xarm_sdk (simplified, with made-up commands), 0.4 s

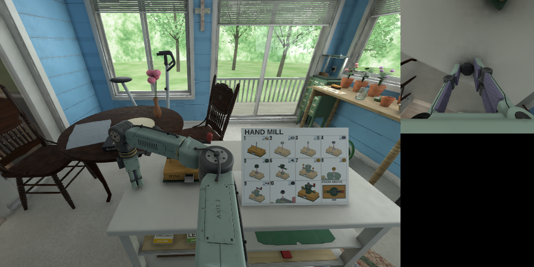R 708 348 27, 0 0 -100, -78 -62 0, 27. Base. Camera 246 11 551, 86 10 -50, 12 -99 0
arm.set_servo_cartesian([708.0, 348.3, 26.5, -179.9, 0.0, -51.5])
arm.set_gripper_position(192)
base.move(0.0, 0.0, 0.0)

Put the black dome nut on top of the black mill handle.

arm.set_servo_cartesian([727.2, 310.8, 97.5, -179.8, -0.1, -33.8])
arm.set_gripper_position(0)
